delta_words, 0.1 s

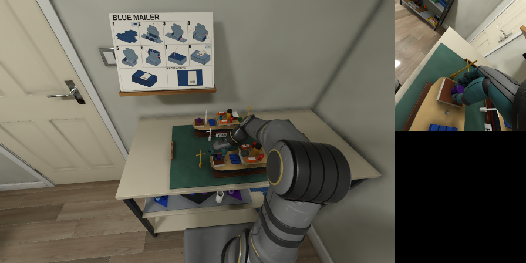R 98 549 410, 6 100 -3, -97 6 24, 15, tips 10 29 105, 19 52 104, 3 60 105. Base. Head -5 44. Camera 645, 0 69 73, 100 0 0

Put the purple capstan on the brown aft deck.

R right 0 close 2t500500500i500500500m500500500 B500500500 E500500
